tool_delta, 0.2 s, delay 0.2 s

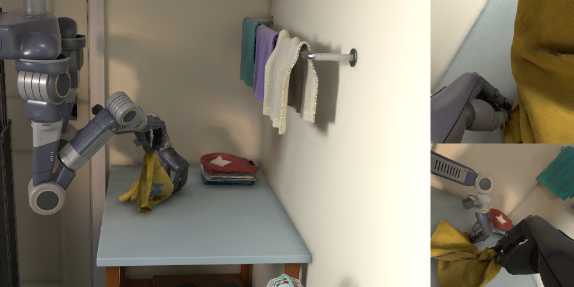R -173 518 1659, 13 94 32, 35 -34 87, 0, tips 14 42 125, 23 54 126, 4 54 124, -13 48 122, -28 50 109. L -111 722 1853, -4 100 3, -85 -5 52, 0, tips 14 -41 125, 22 -53 126, 2 -49 125, -13 -47 122, -28 -49 109. Base. Camera 740, 1 29 96, 100 -5 0

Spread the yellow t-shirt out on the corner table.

R470501474491494515500t505533483i497480491m501494497r501501500l500500500 L483499441515500494501t505465482i497522490m503509495r500500500l500500500 B500500500
